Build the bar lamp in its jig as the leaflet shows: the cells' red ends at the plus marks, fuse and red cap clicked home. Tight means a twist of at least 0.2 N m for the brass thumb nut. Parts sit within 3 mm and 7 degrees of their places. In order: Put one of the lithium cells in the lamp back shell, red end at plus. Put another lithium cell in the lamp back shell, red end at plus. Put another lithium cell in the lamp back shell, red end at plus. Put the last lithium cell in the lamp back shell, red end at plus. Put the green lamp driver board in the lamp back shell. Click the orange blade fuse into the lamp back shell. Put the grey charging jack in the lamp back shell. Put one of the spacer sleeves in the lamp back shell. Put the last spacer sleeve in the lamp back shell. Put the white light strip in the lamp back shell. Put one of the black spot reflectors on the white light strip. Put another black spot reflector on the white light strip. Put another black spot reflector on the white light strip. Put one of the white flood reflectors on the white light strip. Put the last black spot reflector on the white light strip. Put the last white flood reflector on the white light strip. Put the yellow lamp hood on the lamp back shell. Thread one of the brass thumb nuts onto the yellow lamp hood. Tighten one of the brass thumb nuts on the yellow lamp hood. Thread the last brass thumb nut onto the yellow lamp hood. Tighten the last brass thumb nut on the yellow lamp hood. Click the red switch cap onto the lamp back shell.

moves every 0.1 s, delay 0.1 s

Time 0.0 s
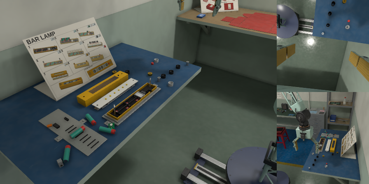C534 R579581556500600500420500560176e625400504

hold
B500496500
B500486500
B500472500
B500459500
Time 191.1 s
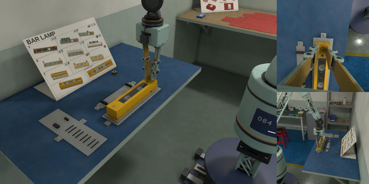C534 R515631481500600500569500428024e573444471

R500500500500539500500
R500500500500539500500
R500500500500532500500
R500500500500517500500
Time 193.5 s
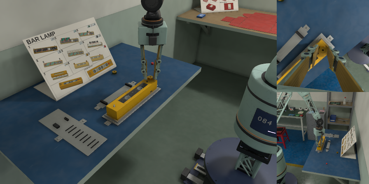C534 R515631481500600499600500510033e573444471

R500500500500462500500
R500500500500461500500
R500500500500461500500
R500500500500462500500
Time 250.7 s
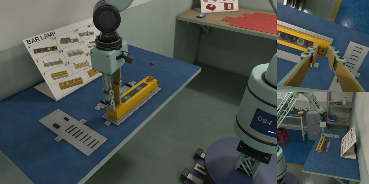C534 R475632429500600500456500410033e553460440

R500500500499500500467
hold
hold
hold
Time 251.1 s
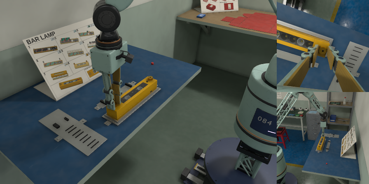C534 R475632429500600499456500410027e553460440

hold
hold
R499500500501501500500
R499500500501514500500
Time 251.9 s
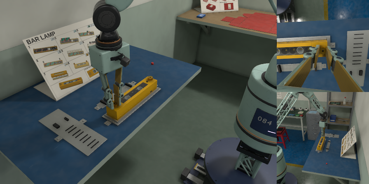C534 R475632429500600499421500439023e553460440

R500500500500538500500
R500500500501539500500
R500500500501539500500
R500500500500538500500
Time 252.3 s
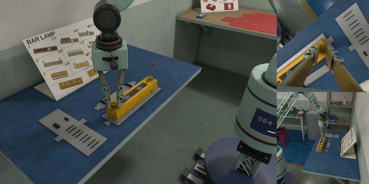C534 R475632429500600500400500495023e553459440

R500500500500539500500
R500500500500539500500
R500500500500539500500
R500500500500539500500
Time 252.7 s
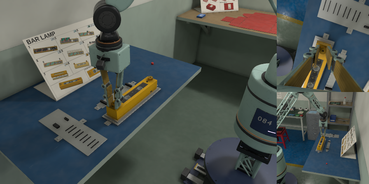C534 R475632429500600500415500552023e553460440

R500500500500538500500
R500500500500538500500
R500500500500539500500
R500500500500539500500
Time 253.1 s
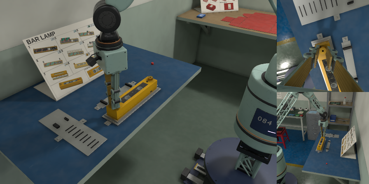C534 R475632429500600500459500591023e553460440

R500500500500539500500
R500500500500539500500
R500500500500539500500
R500500500500538500500
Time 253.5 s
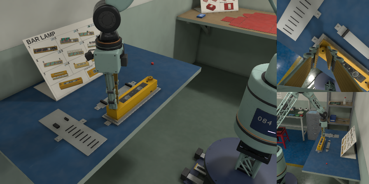C534 R475632429500600500519500598023e553460440

R500500500500538500500
R500500499500539500500
R500500499500539500500
R500500500500539500500
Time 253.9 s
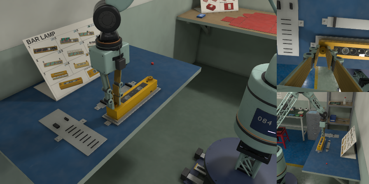C534 R475632429500600500571500570023e553460440

R500500500500539500500
R500500500500538500500
R500500499500538500500
R500500499500539500500
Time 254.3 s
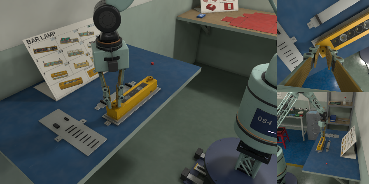C534 R475632429500600500597500525023e553460440

R500500499500539500500
R500500500500539500500
R500500500500539500500
R499500500500538500500
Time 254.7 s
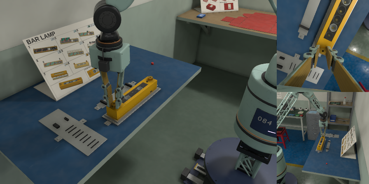C534 R475632429500600500591500458023e553459440

R499500499500538500500
R499500499500539500500
R499500500500539500500
R499500500500531500500
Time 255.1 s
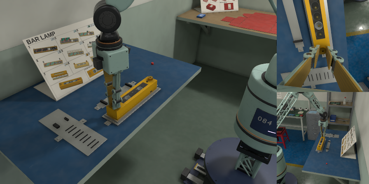C534 R475633429500600500551500414023e553460440

R499500500500515500500
hold
hold
R499500500500499500510
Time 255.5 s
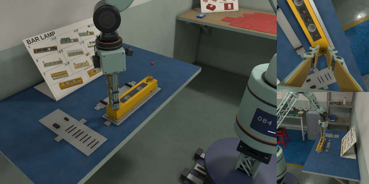C534 R475633429500600500532500405023e553460440

hold
R500500500
R500500500500500500500
R500500500500498500500
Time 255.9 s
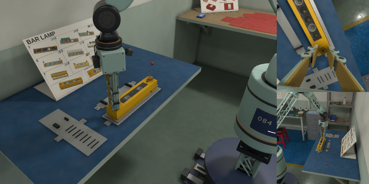C534 R475633429500600500533500405033e553460440

R500500500500485500500
R500500500500470500500
R500500500500462500500
R500500500500460500500
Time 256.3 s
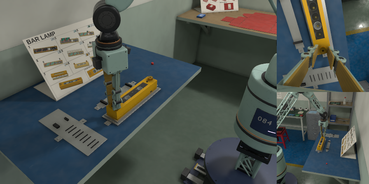C534 R475632429500600500560500420033e553460440

R500500500500461500500
R500500500499462500500
R500500500499462500500
R500500500500461500500
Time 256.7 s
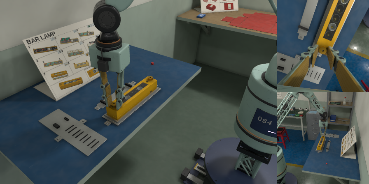C534 R475633429500600500595500468033e553460440

R500500499500461500500
R500500500500461500500
R500500500500462500500
R500500500500461500500
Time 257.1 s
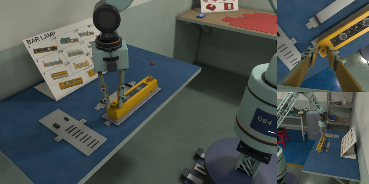C534 R475633429500600500596500528033e553460440

R500500500500461500500
R500500500500462500500
R500500500500461500500
R500500500500461500500
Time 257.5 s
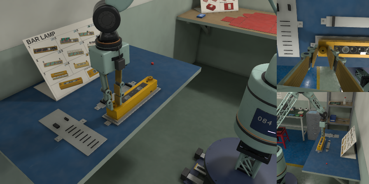C534 R475633429500600500563500578033e553460440

R500500500500461500500
R500500500500462500500
R500500500500462500500
R500500500499461500500
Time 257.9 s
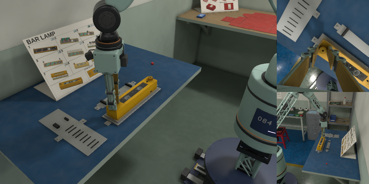C534 R475633429500600500515500599033e553460440

R500500500499461500500
R500500500500462500500
R500500500500461500500
R500500500500461500500
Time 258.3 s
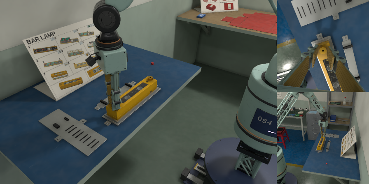C534 R475633429500600500450501586033e553460440

R500500500500462501500
R500500500500462501500
R500499500500461500500
R500500500500461500500
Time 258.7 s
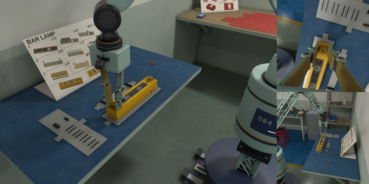C534 R475632429500600500413500550033e553460440

R500500500500461500500
R500500500500461500500
R500500500500462500500
R500500500500462500500
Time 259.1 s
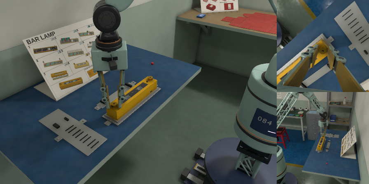C534 R475632429500600500400500491033e553460440

R500500500500461500500
R500500500500461500500
R500500500500462500500
R500500500500462500500
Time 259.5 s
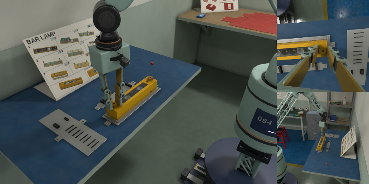C534 R475632429500600500428500430033e553460440

R500500500500470500500
R500500500500486500500
hold
hold
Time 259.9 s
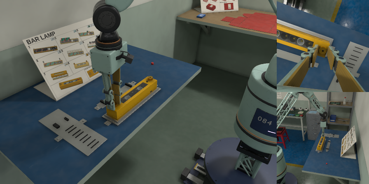C534 R475632429500600500457500410033e553460440

R500500500500501500467
hold
hold
hold
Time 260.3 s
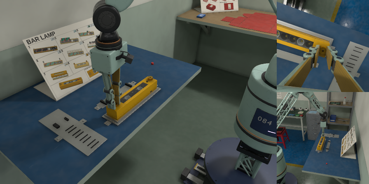C534 R475632429500600500456500410023e553460440

R500500500500502500500
R500500500500516500500
R500500500500532500500
R500500500500539500500
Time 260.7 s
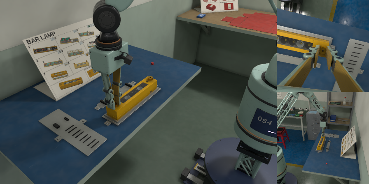C534 R475632429500600500441500419023e553460440

R500500500500539500500
R500500500500538500500
R500500500500539500500
R500500500500539500500
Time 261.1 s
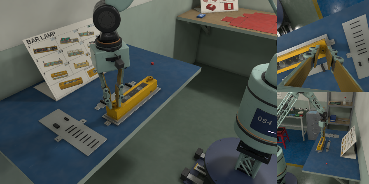C534 R475632429500600500405500468023e553460440

R500500500500538500500
R500500500500538500500
R500500500500539500500
R500500500500539500500
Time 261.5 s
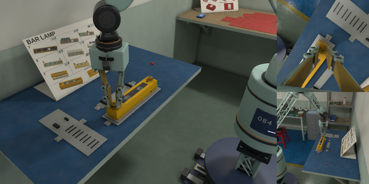C534 R475633429500600500404500527023e553460440

R500500500500539500500
R500500500500539500500
R500500500500539500500
R500500500500538500500
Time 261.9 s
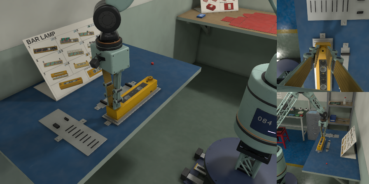C534 R475633429500600500431500572023e553460440

R500500500500538500500
R500500500500539500500
R500500500500539499500
R500500500500539499500
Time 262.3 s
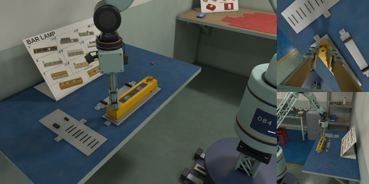C534 R475633429500600500484500599023e553460440

R500500500500539500500
R500500500500539500500
R500500500500539500500
R500500500500539500500
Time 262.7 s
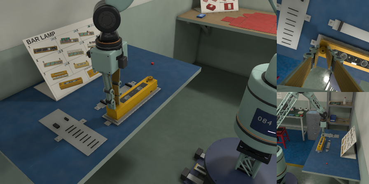C534 R475633429500600500543500590023e553460440

R500500500500538500500
R500500500500538500500
R500500500500539500500
R500500500500539500500
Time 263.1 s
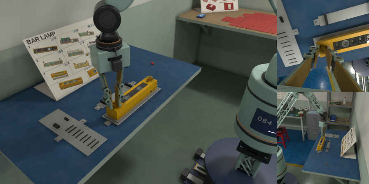C534 R475633429500600500590500544023e553460440

R500500500500539500500
R500500500500539500500
R500500499500539500500
R500500499500539500500
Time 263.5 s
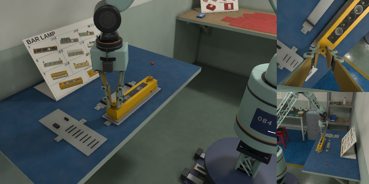C534 R475633429500600500599500485023e553460440

R500500500500539500500
R500500500500538500500
R500500500500539500500
R500500500500539500500
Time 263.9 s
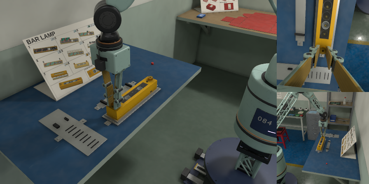C534 R475633429500600500572500431023e553460440

R500500500500538500500
R500500500500528500500
R500500500500512500500
hold
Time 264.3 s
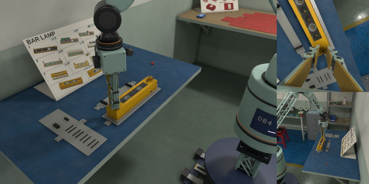C534 R475633429500600500532500405023e553460440

hold
R500500500500500500510
hold
hold
hold
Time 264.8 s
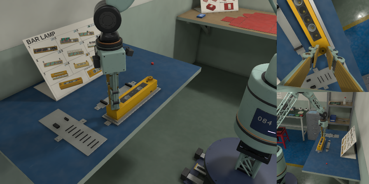C534 R475633429500600500532500405027e553460440

R500500500500496500500
R500500500500482500500
R500500500500468500500
R500500500500461500500
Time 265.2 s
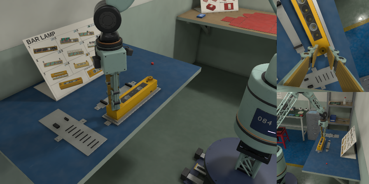C534 R475633429500600500543500410033e553460440

R500500500500460500500
R500500500500461500500
R500500500500462500500
R500500500500462499500
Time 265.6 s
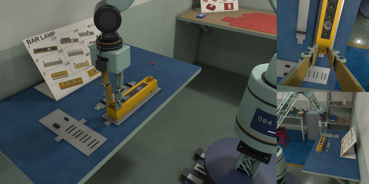C534 R475633429500600500587500451033e553460440

R500500500500461499500
R500500500500461500500
R500500500500461501500
R500500500500461500500
